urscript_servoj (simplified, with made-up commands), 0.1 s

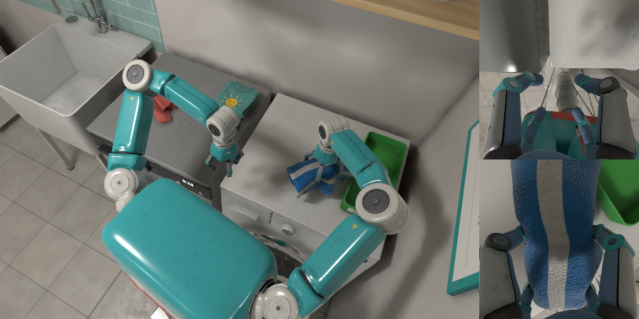R joints 123 44 -110 83 -58 74 41, 531 -147 959, 7 -5 -100, -98 -20 -6, 94, tips 0 -55 123, 51 0 123, 0 53 123, -50 0 123. L joints 117 55 -75 123 -60 86 57, 315 111 1004, 0 0 -100, 82 -57 0, 60, tips 0 37 123, 37 0 123, 0 -37 123, -37 0 123. Torso joints 330. Base. Camera -111 -249 1871, 45 32 -83, 59 -81 1
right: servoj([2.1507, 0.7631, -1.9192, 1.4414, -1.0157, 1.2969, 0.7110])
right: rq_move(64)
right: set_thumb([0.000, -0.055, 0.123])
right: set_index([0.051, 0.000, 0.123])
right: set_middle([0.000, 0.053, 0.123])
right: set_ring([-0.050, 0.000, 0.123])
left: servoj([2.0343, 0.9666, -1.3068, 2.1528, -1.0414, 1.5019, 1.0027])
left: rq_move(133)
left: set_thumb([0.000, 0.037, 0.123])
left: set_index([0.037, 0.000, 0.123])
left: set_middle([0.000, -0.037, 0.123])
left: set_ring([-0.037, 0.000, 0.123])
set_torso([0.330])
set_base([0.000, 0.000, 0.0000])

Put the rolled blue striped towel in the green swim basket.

right: servoj([2.1093, 0.7592, -1.8877, 1.3593, -1.0372, 1.3204, 0.5049])
right: rq_move(94)
right: set_thumb([0.000, -0.032, 0.121])
right: set_index([0.019, 0.000, 0.117])
right: set_middle([0.000, 0.018, 0.117])
right: set_ring([-0.018, 0.000, 0.117])
left: rq_move(134)
left: set_thumb([0.000, 0.036, 0.123])
left: set_index([0.038, 0.000, 0.123])
left: set_middle([0.000, -0.038, 0.123])
left: set_ring([-0.036, 0.000, 0.123])
set_base([0.000, 0.000, 0.0002])
